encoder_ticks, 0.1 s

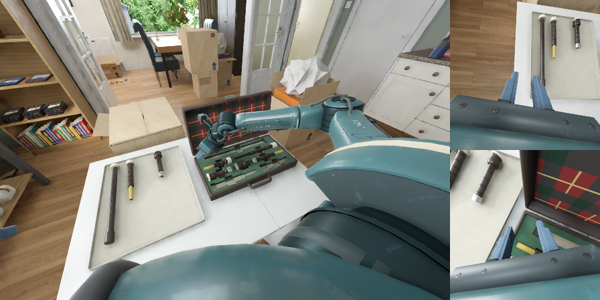R joints 74 60 -91 106 -117 48 28, 530 -230 98, 49 25 -84, 45 -89 0, 42. L joints 28 65 -19 135 -119 81 32, 432 257 219, 58 -19 -79, -32 -95 -1, 25. Torso joints 355. Base. Head -35 43. Camera 98 -47 538, 60 -41 -68, -57 -82 0
2895,2728,1017,3259,720,2597,2366,42,2369,2790,1830,3585,695,2975,2409,25,355,0,0,2048,1655,2537

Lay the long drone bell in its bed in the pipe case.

2884,2618,1035,3235,600,2684,2580,42,2368,2790,1830,3584,695,2974,2409,25,355,0,0,2048,1655,2537
